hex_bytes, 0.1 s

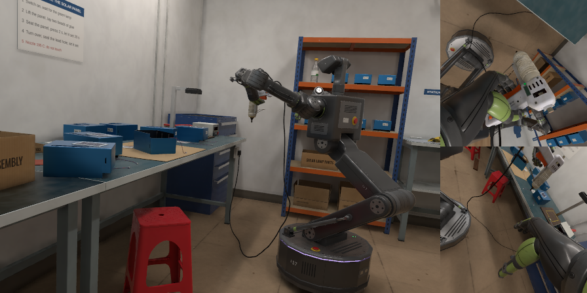R 603 50 2315, 0 100 -1, -89 0 -46, 96, tips 15 -12 123, 21 106 124, 4 106 125, -13 107 122, -28 104 102. L 242 -79 2082, 70 0 71, -4 -100 4, 51, tips 15 -14 124, 21 -81 125, 4 -80 125, -12 -80 122, -27 -87 110. Base. Camera 965, 1 12 99, 100 -7 0

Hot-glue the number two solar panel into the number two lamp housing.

80080080080080080000080080080080080080080080080080080080080080080078375C7088058758079FF800800800800800800800800800800800800800800800800800800
